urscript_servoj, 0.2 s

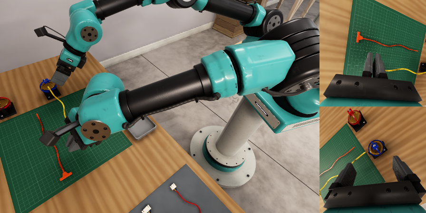R joints -4 68 39 155 -36 18, 941 -101 946, 64 6 -77, -6 -99 -13, 94. L joints 0 62 51 147 -36 42, 901 182 912, 56 4 -83, 38 -90 22, 6. Camera 776 469 1351, -24 -62 -75, -95 29 6
servoj([-0.0690, 1.1849, 0.6742, 2.7059, -0.6282, 0.3112]) # right
rq_move(0) # right
servoj([0.0080, 1.0816, 0.8845, 2.5691, -0.6201, 0.7264]) # left
rq_move(239) # left

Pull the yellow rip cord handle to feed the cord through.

servoj([-0.0671, 1.1846, 0.6755, 2.7192, -0.6272, 0.7260]) # right
servoj([0.0016, 1.0852, 0.8806, 2.5649, -0.6236, 0.7340]) # left
rq_move(255) # left
